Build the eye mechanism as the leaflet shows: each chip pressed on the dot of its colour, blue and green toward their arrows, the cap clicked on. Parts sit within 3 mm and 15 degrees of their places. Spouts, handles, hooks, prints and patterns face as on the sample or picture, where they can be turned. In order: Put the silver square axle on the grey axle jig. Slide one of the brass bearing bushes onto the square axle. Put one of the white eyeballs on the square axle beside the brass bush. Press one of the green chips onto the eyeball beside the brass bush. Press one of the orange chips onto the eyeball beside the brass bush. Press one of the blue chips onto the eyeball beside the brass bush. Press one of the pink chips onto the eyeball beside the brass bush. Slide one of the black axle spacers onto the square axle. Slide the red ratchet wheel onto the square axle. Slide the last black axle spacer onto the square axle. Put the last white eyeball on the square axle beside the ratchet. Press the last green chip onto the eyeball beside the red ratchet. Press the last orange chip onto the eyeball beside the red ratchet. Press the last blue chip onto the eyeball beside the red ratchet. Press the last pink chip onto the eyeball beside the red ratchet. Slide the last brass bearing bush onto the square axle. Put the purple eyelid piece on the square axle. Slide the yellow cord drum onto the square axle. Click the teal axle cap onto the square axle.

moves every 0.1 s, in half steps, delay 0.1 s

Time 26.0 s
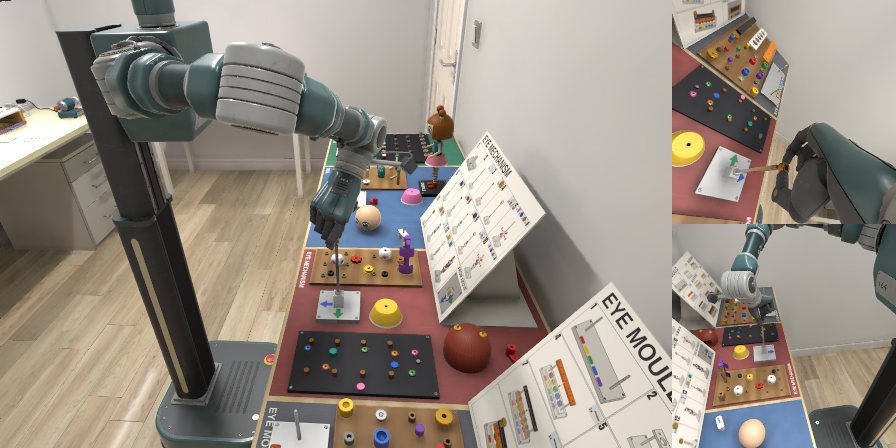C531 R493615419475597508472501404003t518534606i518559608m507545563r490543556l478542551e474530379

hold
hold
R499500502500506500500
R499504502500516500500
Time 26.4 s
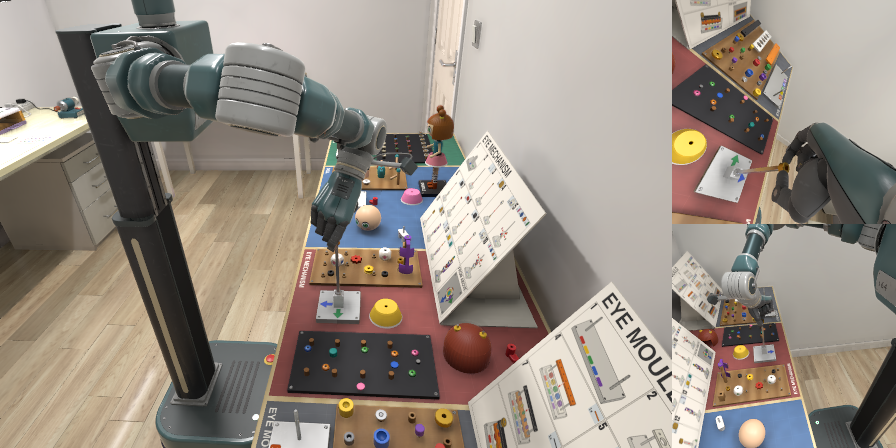C531 R493615419475597509470501405003t518534606i518559608m507545563r490543556l478542551e474530379

R499506502500518500500
R499508502
R499506502
R498506503
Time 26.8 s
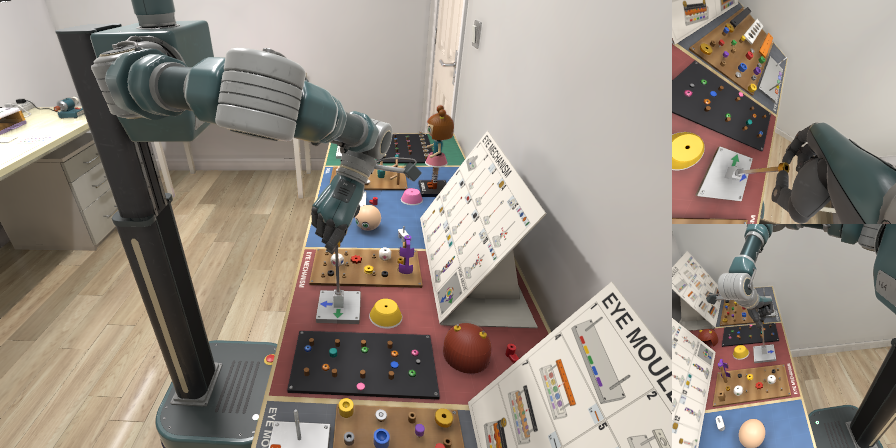C531 R494616419476596510464501407003t518534606i518559608m507545563r490543556l478542551e474532379

R498506503
hold
hold
hold
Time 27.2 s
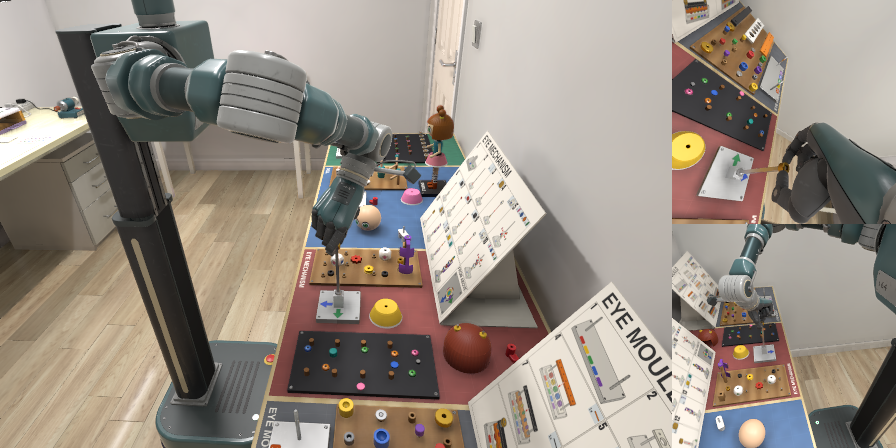C531 R494617419476596510464501407003t518534606i518559608m507545563r490543556l478542551e474532379

R497506500497500490500
R496514502492500481500
R496520502491500476500
R498520503489500474500
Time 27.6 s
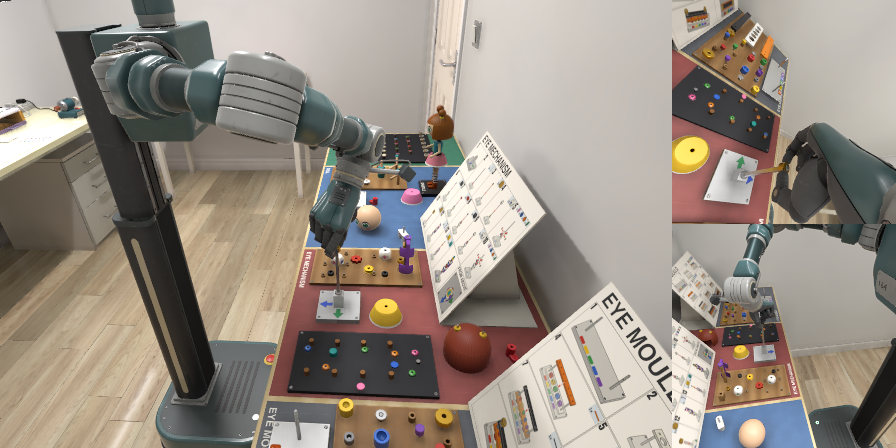C531 R494621419489599505464501407003t518534606i518559608m507545563r490543556l478542551e474533379

R498520503490500473500
R498520503490500473500
R498522503489500474500
R498522503489500474500t501504499
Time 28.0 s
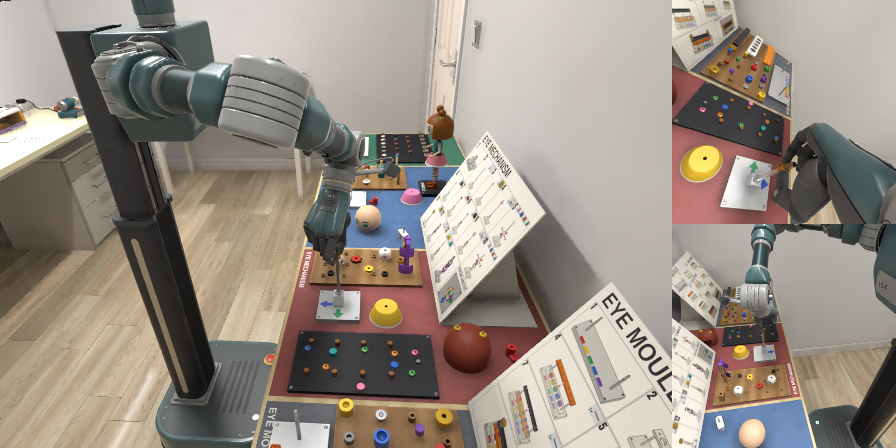C531 R494624419505600499464501407004t518534606i518559608m507545563r490543556l478542551e475535380

R498522503490500473500
R496522502490500473500
R496526502491500476500t500503499i501496498m500499501e514516518
R498534503490500480500r500499501l501500501
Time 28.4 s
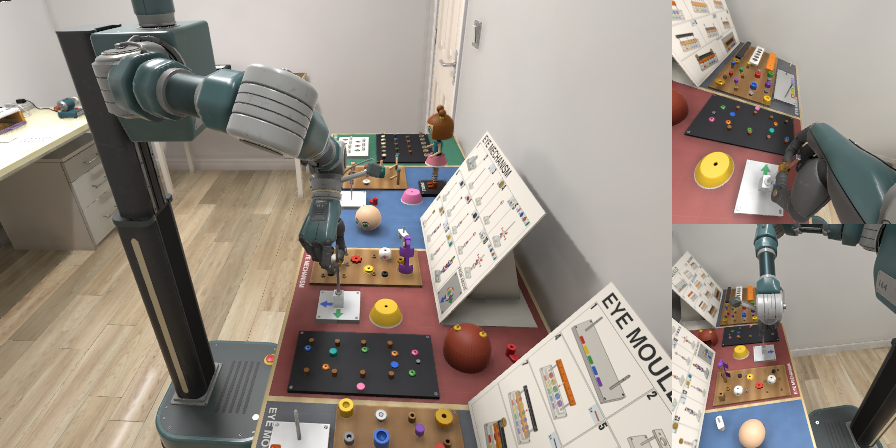C531 R495630419525596491464501407004t518533606i518559608m507545563r490543556l478542551e477538383

R498552503494500488500
R498568503m500500501
R497566500
R499550502
